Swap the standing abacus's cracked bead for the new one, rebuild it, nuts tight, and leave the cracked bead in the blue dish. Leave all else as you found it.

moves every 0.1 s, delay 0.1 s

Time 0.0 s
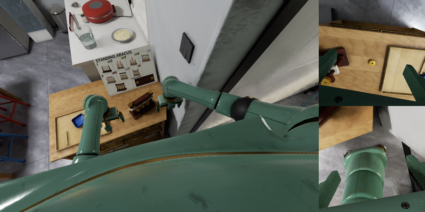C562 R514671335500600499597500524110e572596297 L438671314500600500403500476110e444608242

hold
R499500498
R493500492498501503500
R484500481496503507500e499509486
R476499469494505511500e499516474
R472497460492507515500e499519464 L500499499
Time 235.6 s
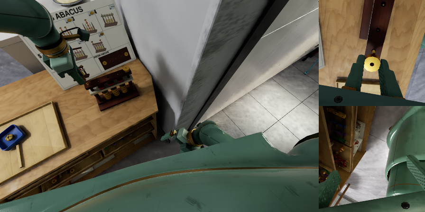C562 R515661281443582494574548453110e599598237 L431597329500600500540500408024e395506277

L502504500e504499503
L501505500
L500506500
L500504500
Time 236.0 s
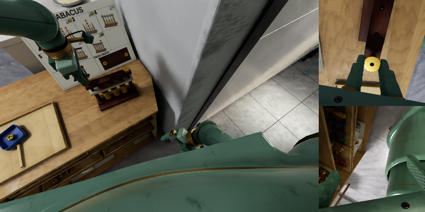C562 R515662281443582494574548453110e599599238 L432600330500600500540500408024e397507279

hold
hold
hold
L500501500
L500503500
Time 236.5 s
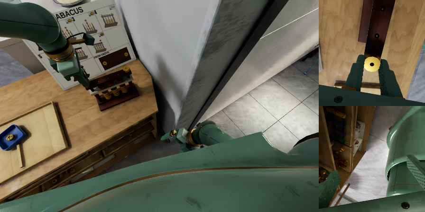C562 R515662281443582494574548453110e599598238 L432601330500600500540500408024e397508279

L500503500
L500503500500504500500
L500502500500523500500
L500501499500544500500
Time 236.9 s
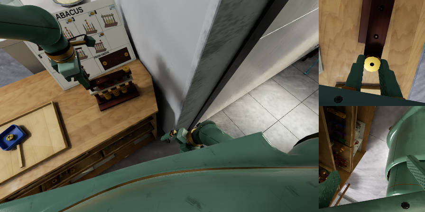C562 R515662281443582494574548453110e599598238 L432602330500600500534500406024e397509279

L500501500500555500500
L500501500500558500500
L500501500500558500500
L500501500500558500500
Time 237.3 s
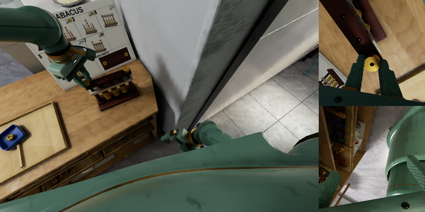C562 R515662281443582494574548453110e599598238 L432602330500600500459500409024e393515278

L500501499500558500500
L499501499500558500500
L499501499500558500500e496511498
L499501499500557500500
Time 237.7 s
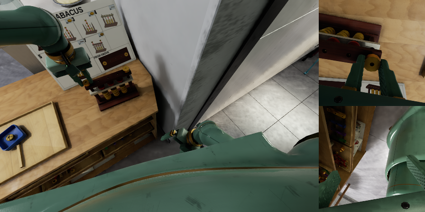C562 R515662281443582494574548453110e599598238 L432602330500600500405500470024e390521277

L499501499500558500500
L499501499500558500500
L499501499501559500500
L499501499501558500500
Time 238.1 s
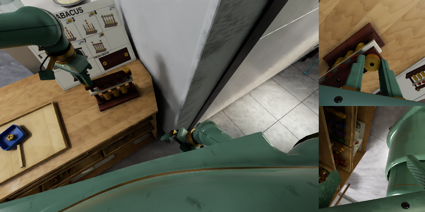C562 R515662281443582494574548453110e599599238 L432602330500600500414500550024e388527276

L499501500500557500500
L498501500500559501500
L498501500501558500500
L498501500501557500500
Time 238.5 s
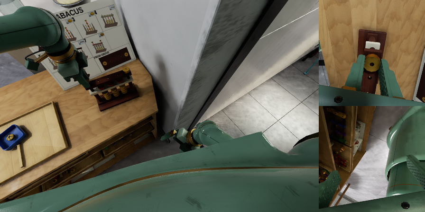C562 R515662281443582494574548453110e599599238 L432602330500600500479501598024e387532275

L499501500501558501500
L499501500501558501500e499509499
L499501500501558500500
L499501501501558500500
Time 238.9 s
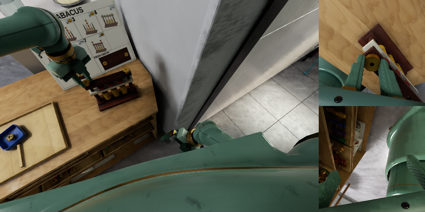C562 R515662281443582494574548453110e599598238 L432602330500600499558500581024e387536275

L499501501501557500500
L499502501501558500500
L499502501501558500500
L499502501501558500500
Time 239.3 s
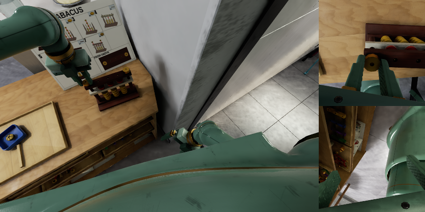C562 R515661281443582494574548453110e599598238 L432602330500600499599500511024e387541274

L500502501501557500500
L500502501501558500500e500509498
L500502501501558499500
L501502500500555499500
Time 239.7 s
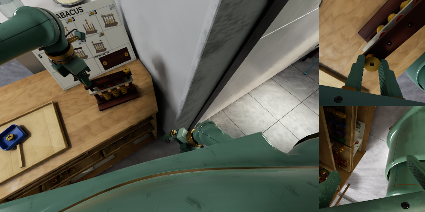C562 R515661281443582494574548453110e599598238 L432602330499600500575500434024e387545273

L501502500500542499500
L502501500500529499500e503514498
L503501500500523500500e512539496
L502501500500521500500e524560494
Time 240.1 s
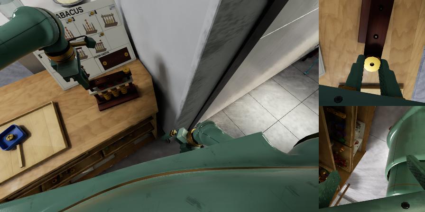C562 R515662281443582494574548453110e599599238 L432602330499600500529500404024e388549273

L501502499500520499500e531562493
L500503500500517499500e529547495
hold
L501502501500503499500
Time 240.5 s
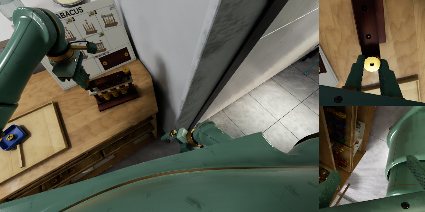C562 R515662281443582494574548453110e599598238 L432602330499600500503500400024e398571271

hold
hold
L502502500500500500514
hold
hold
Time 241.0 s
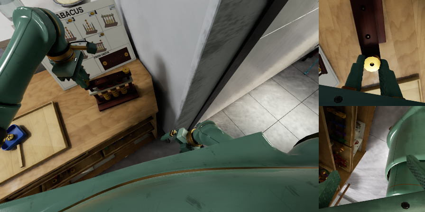C562 R515662281443582494574548453110e599598238 L432602330499600500503500400032e399572271

L500499500
L500499499501492500500
L500499500500470500500
L500499500500452499500e492490500
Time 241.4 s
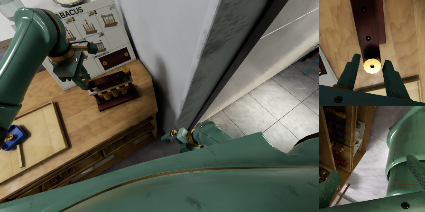C562 R515662281443582494574548453110e599598238 L432603330500600500507500400038e399572270

L500499500500444500500
L500500499500442500500
L500499500500442500500e492489501
L500499500500442500500
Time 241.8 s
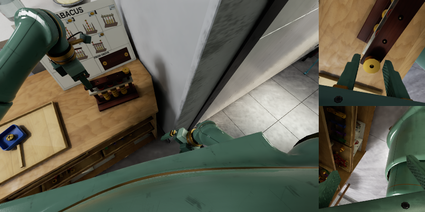C562 R515662281443582494574548453110e599599238 L432603330500600500573500432038e395567271

L500499500500444500500
L500499500500443500500
L500500499500443500500
L500500499500442500500e495490500
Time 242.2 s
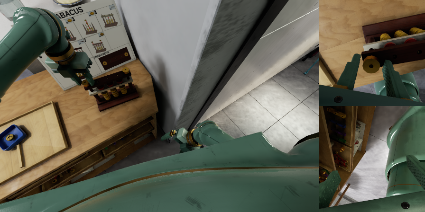C562 R515661281443582494574548453110e599598238 L432603330500600500600500508038e392562271

L500499500500442500500
L500499500500443500500
L500499499500443500500
L500499499500444500500
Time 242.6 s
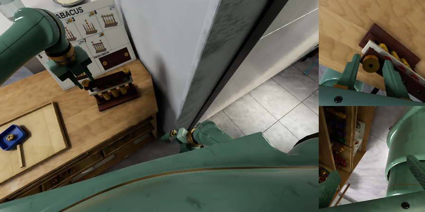C562 R515662281443582494574548453110e599599238 L432603330500600500560500580038e390557272

L500499500500443500500e497491501
L500499500500443500500
L501499500500443499500
L501499499500442499500
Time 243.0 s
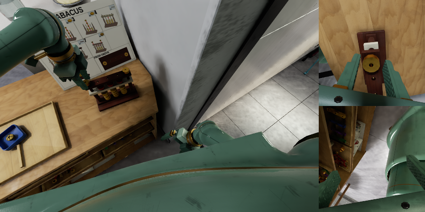C562 R515662281443582494574548453110e599598238 L432603330500600500482500598038e388553272

L500499499500443500500
L500499500500443500500
L500500500500443500500
L500500500499443499500
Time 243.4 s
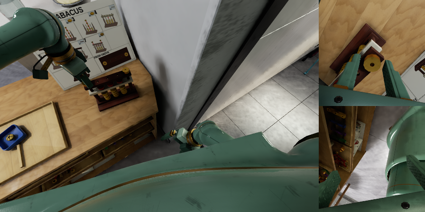C562 R515662281443582494574548453110e599598238 L432602330500600501415499553038e387548273

L500499500500442499500e499492501
L500499500500442500500
L500499499500443500500
L500499500500442500500
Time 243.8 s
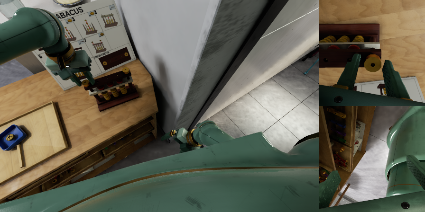C562 R515662281443582494574548453110e599599238 L432603330500600500404500473038e387544273

L500499500500443500500
L500499500500443499500
L501499499500442499500
L500499499500448500500
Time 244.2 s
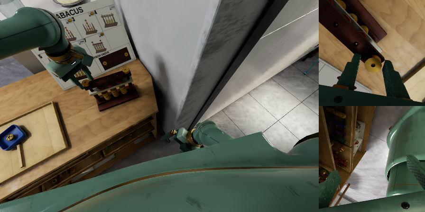C562 R515662281443582494574548453110e599599238 L432602330500600500455500411038e386539274

L500499500500463500500
L502500500500475500500e502485503
L503500499499480499500e509457508
L502499499500481499500e519436512
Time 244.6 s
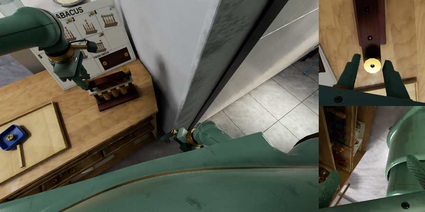C562 R515662281443582494574548453110e599598238 L432603330500600500512500401038e387534275

L500498500500481500500e526436511
Re499501500 L498498500500484500500e525453508
hold
L498499500500498500500
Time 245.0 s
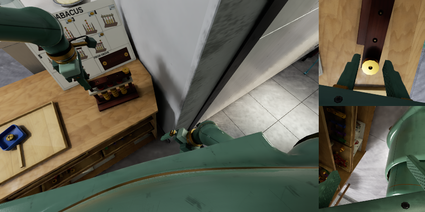C562 R515662281443582494574548453110e599599238 L432602330500600500538500407038e396510279

hold
hold
L499499499
L498499498500500500462
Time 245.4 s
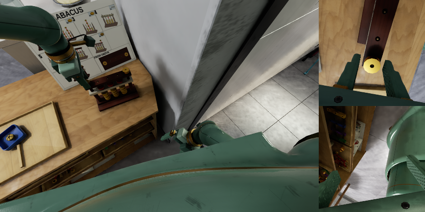C562 R515662281443582494574548453110e599599237 L432602330500600500540500408038e397509279

L498499498
hold
hold
L500499499500504500500
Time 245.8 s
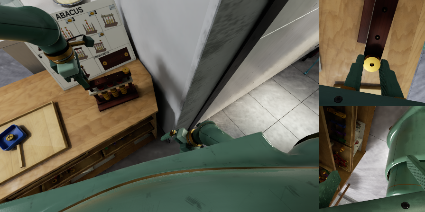C562 R515662281443582494574548453110e599599237 L431602329500600500540500408026e396509279

L500499499500523500500
L500500500500544501500
L500500500501556500500
L500500500501557500500
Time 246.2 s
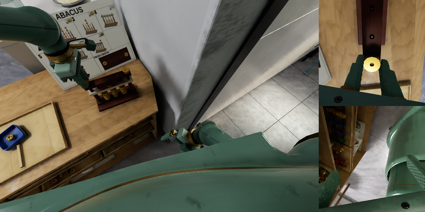C562 R515662281443582494574548453110e599599237 L431602329500600500509500400026e394512278

L500500500501557500500
L500500500501557500500
L500500500501558500500
L500500500500557500500e495512498
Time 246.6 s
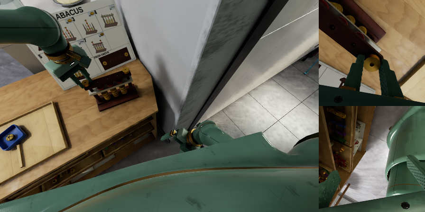C562 R515662281443582494574548453110e599599237 L431602329500600500432500427026e391518277

L500500500500557500500
L500500500500558500500
L500500500500557500500
L501500500500558499500
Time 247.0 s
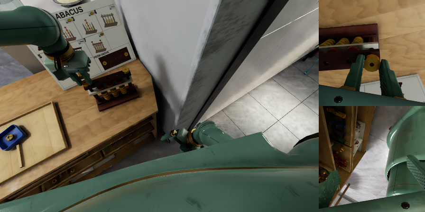C562 R515661281443582494574548453110e599598237 L431602329500600500400500501026e389523276

L501500500500557500500
L501500499500556500500e498509498
L501500499500558499500
L501500500500558499500
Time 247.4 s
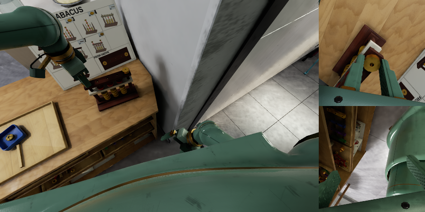C562 R515661281443582494574548453110e599598237 L432602330500600500433500574026e387529275

L501500500500557500500
L501500500500556500500
L501500500500556499500
L501500500500558499500
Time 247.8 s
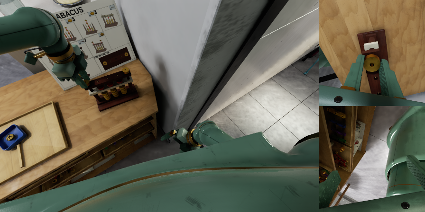C562 R515662281443582494574548453110e599599238 L432602330499600500510500599026e387534275

L501500500500558500500
L501500500501557500500e499509498
L501500500501558500500
L501500500500558500500
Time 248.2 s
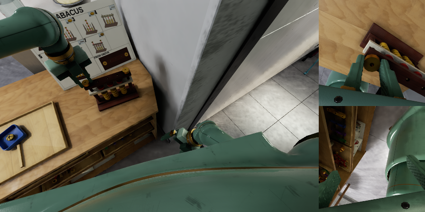C562 R515662281443582494574548453110e599599238 L432602330500600500580500559026e386539274

L502500500500558500500
L502500500500558500500
L502500499500558500500
L502500499500557499500
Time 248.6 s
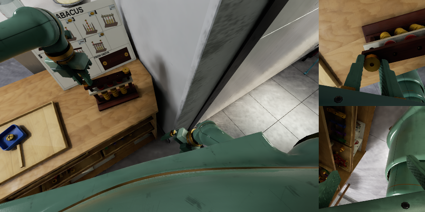C562 R515662281443582494574548453110e599599238 L432602330499600500598501480026e387543273

L502500500500558499500
L502500500500554500500
L502500500500542499500
L502500500500530499500e502512498
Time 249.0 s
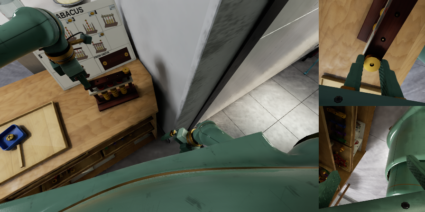C562 R515662281443582494574548453110e599599238 L432602330499600500552500415026e387548273

L503500500500524499500e512537497
L503500500500521500500e524560495
L501501500500520499500e532562494
L500502501501515499500e528544495
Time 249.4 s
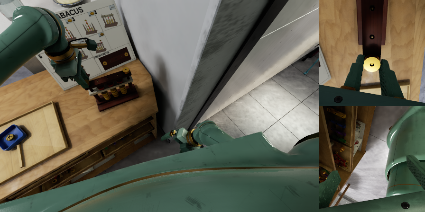C562 R515662281443582494574548453110e599599238 L432602329499600500516500401026e392561271

L500502501501507499500
hold
L502501500500500500500
hold
